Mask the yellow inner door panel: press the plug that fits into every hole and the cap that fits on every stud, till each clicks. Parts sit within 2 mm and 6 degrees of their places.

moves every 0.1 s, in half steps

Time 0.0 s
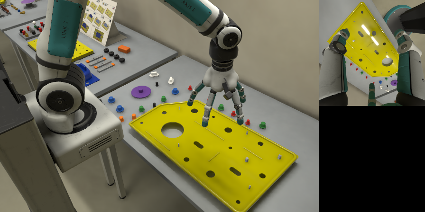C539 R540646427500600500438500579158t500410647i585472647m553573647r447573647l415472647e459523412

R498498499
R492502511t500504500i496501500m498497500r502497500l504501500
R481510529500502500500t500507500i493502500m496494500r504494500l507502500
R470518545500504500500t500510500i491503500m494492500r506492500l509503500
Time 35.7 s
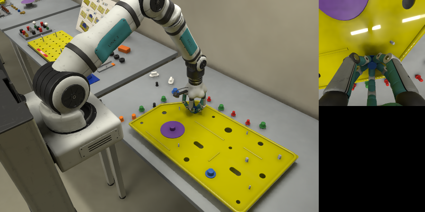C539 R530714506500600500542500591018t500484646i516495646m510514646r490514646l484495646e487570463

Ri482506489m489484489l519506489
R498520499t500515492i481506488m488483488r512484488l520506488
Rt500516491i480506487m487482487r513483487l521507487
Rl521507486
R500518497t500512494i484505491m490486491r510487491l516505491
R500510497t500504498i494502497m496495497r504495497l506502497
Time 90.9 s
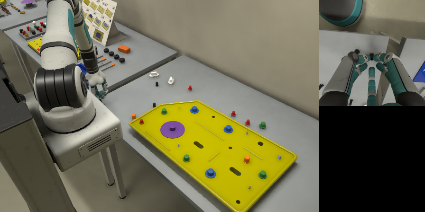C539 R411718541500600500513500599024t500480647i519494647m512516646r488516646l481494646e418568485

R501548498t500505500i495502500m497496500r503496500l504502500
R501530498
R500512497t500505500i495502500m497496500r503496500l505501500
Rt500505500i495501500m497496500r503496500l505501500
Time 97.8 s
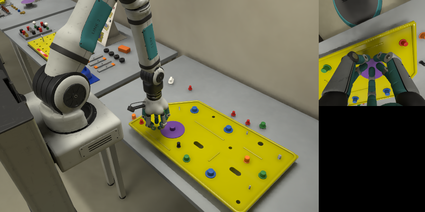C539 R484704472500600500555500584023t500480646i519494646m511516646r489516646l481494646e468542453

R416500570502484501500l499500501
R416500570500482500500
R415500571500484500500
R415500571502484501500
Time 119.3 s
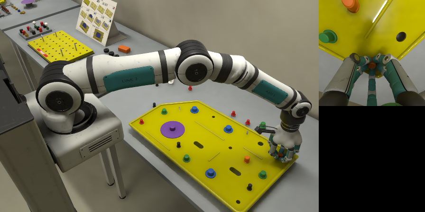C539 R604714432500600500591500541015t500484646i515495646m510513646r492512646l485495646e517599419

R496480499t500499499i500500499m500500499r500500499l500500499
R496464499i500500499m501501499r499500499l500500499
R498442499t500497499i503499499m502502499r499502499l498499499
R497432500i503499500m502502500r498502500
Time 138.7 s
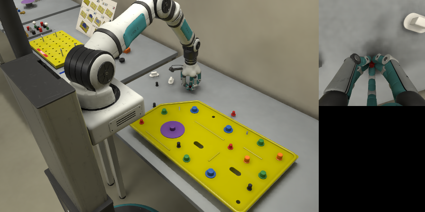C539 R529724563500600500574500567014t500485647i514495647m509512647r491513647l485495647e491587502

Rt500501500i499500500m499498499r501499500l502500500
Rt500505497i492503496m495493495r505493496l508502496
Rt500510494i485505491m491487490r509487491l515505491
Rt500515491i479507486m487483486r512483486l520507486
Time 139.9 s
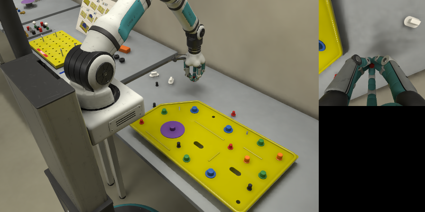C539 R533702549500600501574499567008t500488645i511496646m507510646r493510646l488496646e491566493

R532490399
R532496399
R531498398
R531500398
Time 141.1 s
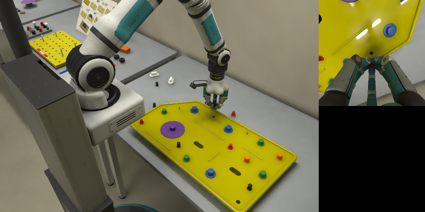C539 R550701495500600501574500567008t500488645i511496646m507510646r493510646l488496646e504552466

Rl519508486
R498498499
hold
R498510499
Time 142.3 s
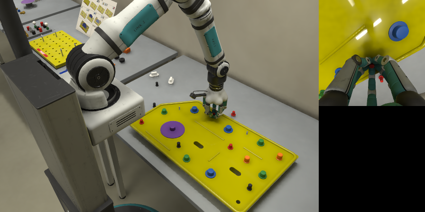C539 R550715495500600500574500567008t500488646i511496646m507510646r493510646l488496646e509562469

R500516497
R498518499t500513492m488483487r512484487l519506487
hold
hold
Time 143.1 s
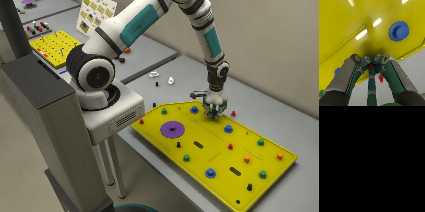C539 R550715495500600500574500567011t500486646i513495645m508511645r492511645l487495645e509562469

R498474499t500493501i507498501m504506501r496506501l494498501
R493454505500502500500t500491501i510497501m506508501r495508501l491497501
R479450532500510500500t500490500i510497500m506509500r494509500l490497500
R463454566500518500500t500490500i511497500m506509500r493509500l489497500
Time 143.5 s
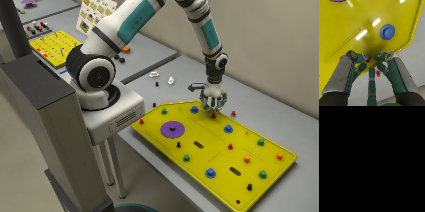C539 R547706500500600500578500563031t500475647i522492646m514519646r486519646l478493646e505556469

R453472588500522500500t500492500i508498500m505507500r494507500l491497500
R448490597500526500500
R446500599500530500500
R448500597500532500500r500501501
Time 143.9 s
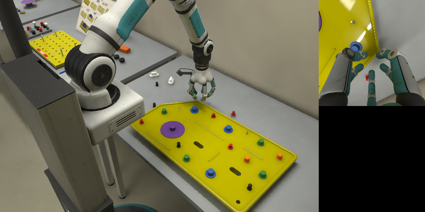C539 R536704521501600499589500546045t500469647i529491646m518524646r482525646l471490646e497556480

R448500597502532501500
R448500597502532501500
R448500597502534501500
R448500597502534501500
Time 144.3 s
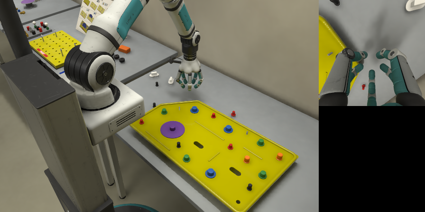C539 R525705543500600499598500522045t500469647i529491646m518525646r482525647l470490646e489561491

R448500597503534500500
R448500597501532498500
R448504597500530500500
R448508597502528501500
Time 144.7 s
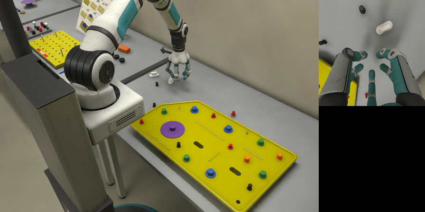C539 R513706565500600499600500498045t500469647i529491646m518525646r482525647l470490646e482569500

R450512591503524500500
R456514581503520500500
R468512560503514500500
R479508537502508501500
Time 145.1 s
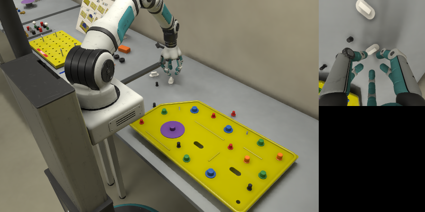C539 R505709580500600499599500486045t500469647i529491646m518525646r482525647l470490646e476580508

R490502515
hold
hold
hold
hold
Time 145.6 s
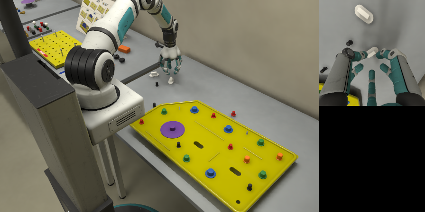C539 R504709583500600500599500484045t500469647i529491646m518525646r482525647l470490646e475582509

hold
R501498496
hold
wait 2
R500514497
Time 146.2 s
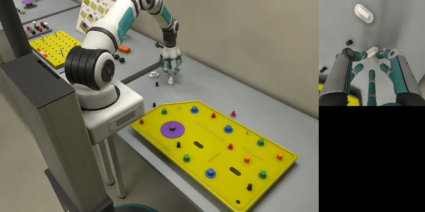C539 R504709583500600500599500484045t500469647i529491646m518525646r482525647l470490646e475582509

R500534497
R500550497
R500554497
R498546496
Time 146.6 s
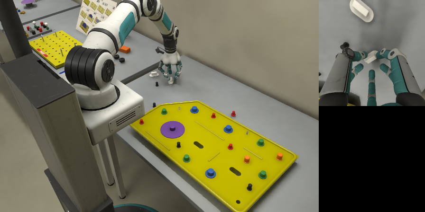C539 R504718583500600500599500484045t500469647i529491646m518525646r482525647l470490646e476590510

R500528497
R500510497
hold
R500498497
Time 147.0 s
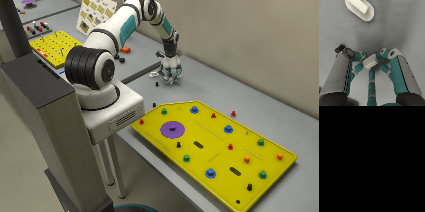C539 R504723583500600500599500484045t500469647i529491646m518525646r482525647l470490646e476593511

Rt500502500i499500501r501498500l501501501
Rt500505500i496501501m498497501r503495500l504502501
Rt500505500r503495500l504502500
Rt500505500i494502499m497496500r504495499l506502499
Rt500505500i498500499m496495499r504495499l502500499
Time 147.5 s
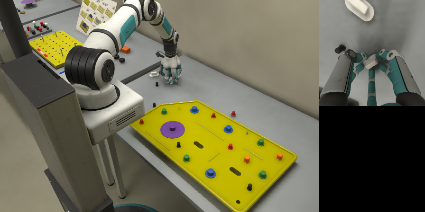C539 R504723583500600500599500484036t500474647i527492648m516522647r485520647l472492647e476593511

Rt500505500m497495500r503496500
Rt500505500m497496500r503496500
Rt500505500m497496500r503496500
Rt500505500m497496500r503496500
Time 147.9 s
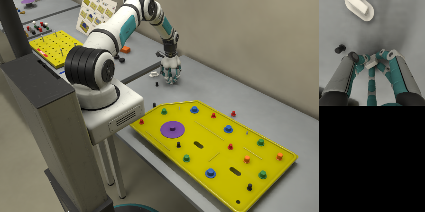C539 R504723583500600500599500484023t500481647i527491647m512517647r489515647l472491647e476593511

Rt500505500m497496500r503496500
Rt500505500m500499500r503496500
Rt500505500m500500499r503496500l502500499
Rt500501499r503495499
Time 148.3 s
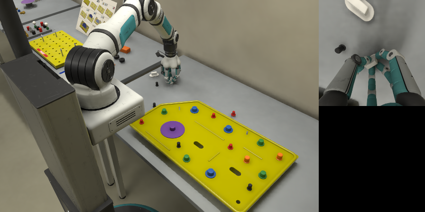C539 R504723583500600500599500484016t500485648i527491647m511516647r492512647l472491647e476593511

Rt500503498i495502498m496495498r503496498l505501499
Rt500507496i491503496m494491496r505493494l508503497
Rt500509495i489504495m493490494r506492493l510504495
Ri492503496l508503496
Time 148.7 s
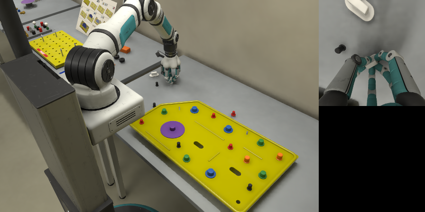C539 R504724583500600500599500484010t500487646i522493645m508511645r493510646l478493645e476593511

Ri493502497m496495497r505492495
Rl506501498
Rt500507497
hold
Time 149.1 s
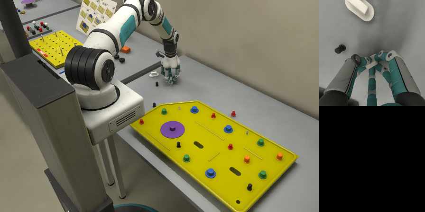C539 R504724583500600500599500484009t500487646i522493645m507511645r493510646l478493645e476593511

R500494497
R500476497
R501454496
R503424490501498498500
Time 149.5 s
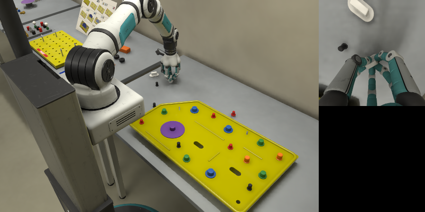C539 R504719583500600500599500484009t500487647i522493645m507511645r493510646l478493645e476589510

R506408477500494500500
R515416450500492500500
R525440420500490500500i493501497m497494496r504491495
R532466402499488502500
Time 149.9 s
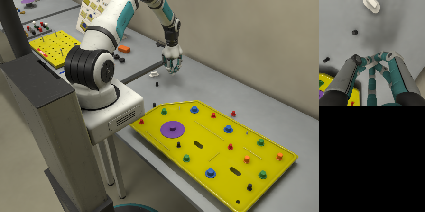C539 R508702572500600501600500490009t500487647i522493645m507511645r493510646l478493645e477570503

R535486396499486502500
R536496395498486499500
R536498395498484499500
R534498393499484502500t500507496l507501497
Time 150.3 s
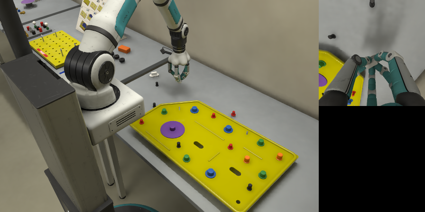C539 R515701550500600500600500501009t500487647i522493645m507510645r493510646l478493645e482559494

R534498393499484502500
R534498393498484499500
R534498393498482499500
R533498395500482500500r503492496
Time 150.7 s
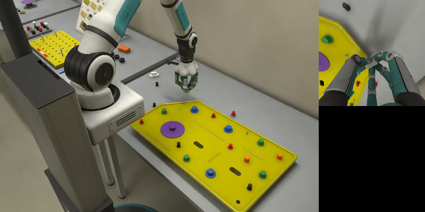C539 R523701527500600500599500514009t500487647i522493645m507510645r493510646l478493645e488552484

R535498396500482500500
R536500395498482499500
R534500393498482499500
R534498393500482500500
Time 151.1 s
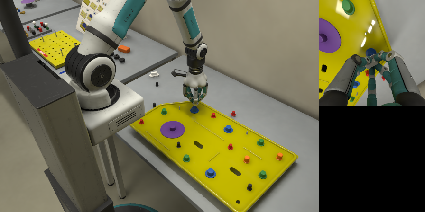C539 R531701505500600500596500528009t500487647i522493645m507510645r493510646l478493645e495548473

R536498395500482500500
R536500395498482499500
R535500396498482499500
R533498395497482500500
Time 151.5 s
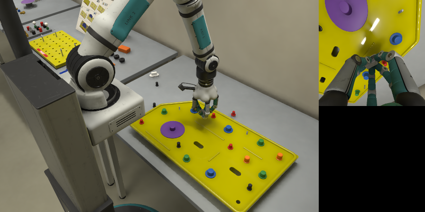C539 R538701482500600501591500541009t500487647i522493645m507510645r493510646l478493645e501546461

R534498393500484500500i492500497m497495497l508501496
R534500393500484500500
R533500395498484499500
R535498396498484499500
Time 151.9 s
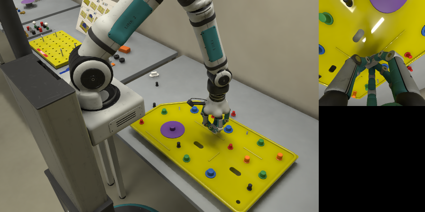C539 R546701459500600501586500552009t500487647i522492645m507510645r493510646l478493645e506545447

R535498396498484499500
R535500396497486500500
R535500396497486500500
R533498398498488499500
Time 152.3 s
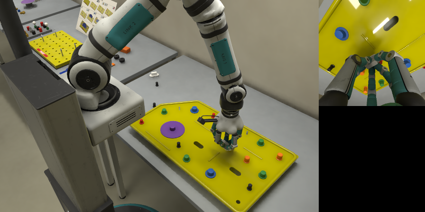C539 R554701436500600500579500561009t500487647i522492645m507510645r493510646l478493645e510547433

R530498405498490499500
R523498423500492500500
R517500442500494500500m498495497r502493496
R510498469
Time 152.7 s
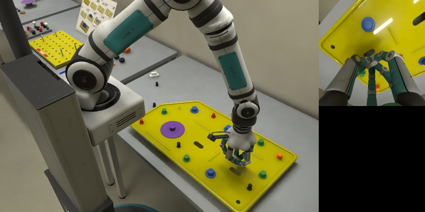C539 R559702419500600501575500566009t500487647i522492645m507510645r493510646l478493645e511549423

R502498491
hold
hold
hold
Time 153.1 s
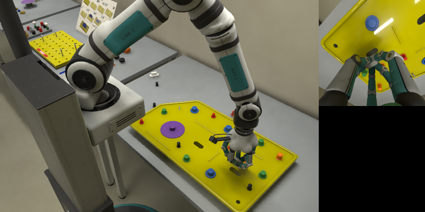C539 R560702418500600500575500566009t500487647i522492645m508510645r493510646l478493645e512549422

hold
R496498502
hold
R496498502
hold
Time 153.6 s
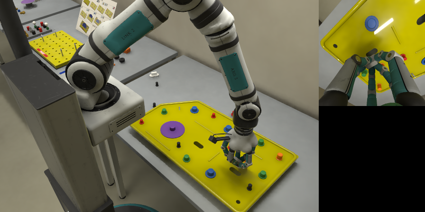C539 R560702418500600500575500566009t500487647i522492645m508510645r493510646l478493645e511549423

hold
hold
R500518500500498500500r501494497l508501496
R500538500
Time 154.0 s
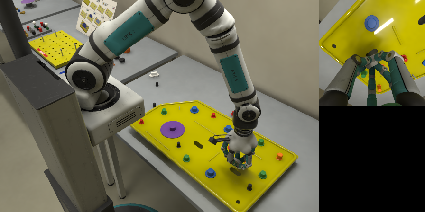C539 R560704418500600500574500567009t500487647i522492645m508510645r493510646l478493645e512550423

R497544500
R499536502
R497526500
R497520500
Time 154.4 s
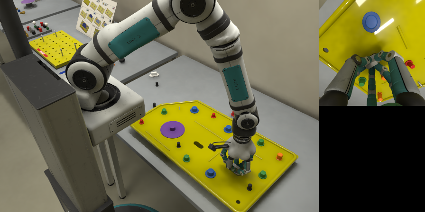C539 R560712418500600500574500567009t500487647i522492645m508510645r493510646l478493645e517556422

R498516499
R498516499
R497518500
R497520500i493503496m496494496r506492494l506502497
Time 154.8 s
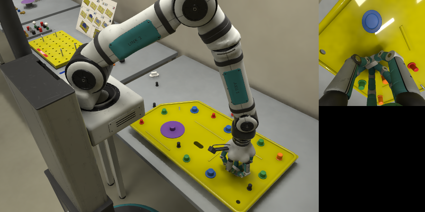C539 R560714418500600500574500567009t500487646i522493645m507511645r493510646l478493645e519559422

hold
hold
hold
R499510502t500503499i496501499m498497499r503496498l503501499
R499502502t500500501i500500501m500499500r500499500l500500501
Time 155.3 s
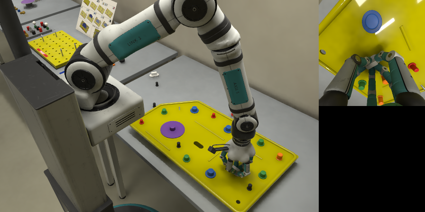C539 R560714418500600500574500567009t500487646i522493645m507511645r493510645l478493644e519559422

R499500502t500499500i501500500m500501500r499500500l499500500
R497500500m500501499r499501499
Rt500499499i501500499m501501499r499501499l499500499
R497494500t500501500i499500500m500499500r501499500l501500500
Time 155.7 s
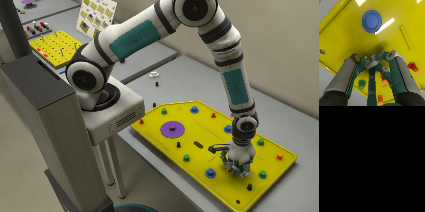C539 R560714418500600500574500567012t500486646i524493645m508512644r492512645l476493645e518559422

R497478500t500497500i502499500m502502500r499502500l498499500
R496460505498498499500t500491500i506498501m505506501r495506501l493497501
R483450533498494499500t500483500i511496501m508510502r492511501l488495501
R467454564500492500500t500486500i511496501m508510502r491511501l489496501
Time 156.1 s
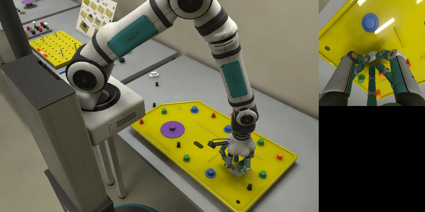C539 R560709419500600500574500568022t500479646i527492646m511515645r489515646l472491645e515553424

R461470584500490500500t500493501i507497501m506507501l493498501
R457488595500488500500i503499500m503504500l498499500
R455498598502486501500i499500500
R455500598502486501500l502501500
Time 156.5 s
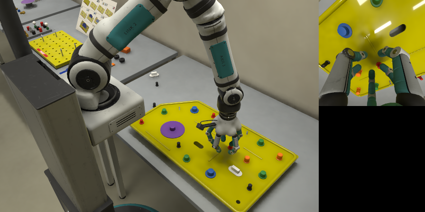C539 R551704438500600499568500574044t500469647i535489646m517524646r482524646l464488646e510547437

R453500596502486501500i498501500r500501500
R453500596500484500500i498501500l503501500
R456500596501484498500i497501500
R455500598503484500500i497501500l503501500
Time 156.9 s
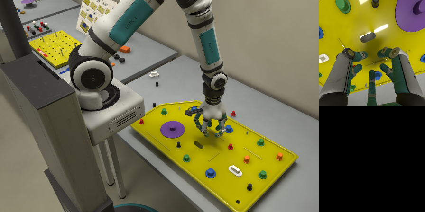C539 R540704463500600499558501582045t500469647i533490646m518524646r482525647l467489646e506546451

R456498596502482501500i497501500l503501500
R456498596502482501500
R456500596502482501500
R456500596502482501500
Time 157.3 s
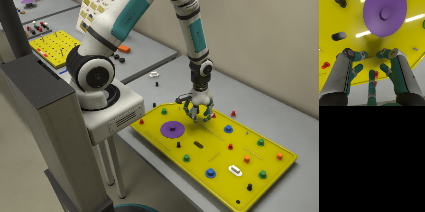C539 R531704484500600499546501589045t500469647i530491646m518524646r482525647l470490646e499547464

R456500596503482500500
R456500596503482500500
R456498596502482501500
R455498595502482501500
